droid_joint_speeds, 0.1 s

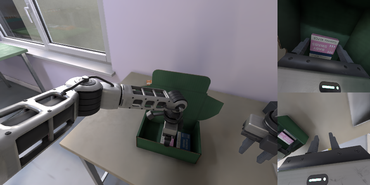R joints 88 62 -97 116 -94 83 -101, 392 -257 143, 0 0 -100, -42 -91 0, 34. L joints 75 3 -100 65 -100 74 -28, 475 -19 20, 0 0 -100, 100 -5 0, 91. Torso joints 421. Base. Camera 123 21 527, 76 20 -62, 25 -97 0

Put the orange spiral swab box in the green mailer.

[0.00, 0.00, 0.00, 0.00, 0.00, 0.00, 0.00, 0.72, 0.00, 0.00, 0.00, 0.00, 0.00, 0.00, 0.00, 0.17, 0.000, 0.000, 0.000, 0.00]
